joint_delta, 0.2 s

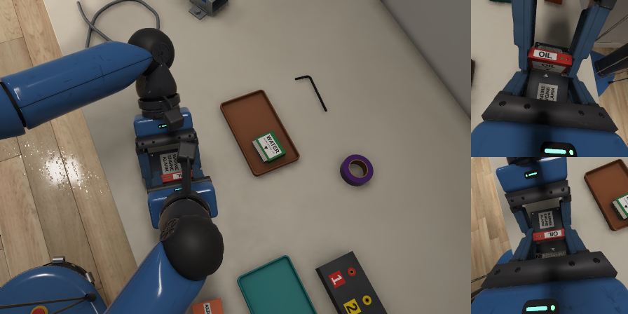R joints -23 12 84 32 -67 128, 530 91 63, 24 63 -74, 94 -35 0, 54. L joints 5 28 51 42 -100 65, 529 106 26, -25 -68 -69, -94 35 0, 75. Torso joints 716. Camera 439 -129 692, 29 29 -91, 83 -55 9

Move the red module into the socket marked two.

R501501510499489505490 L500504482499511492490
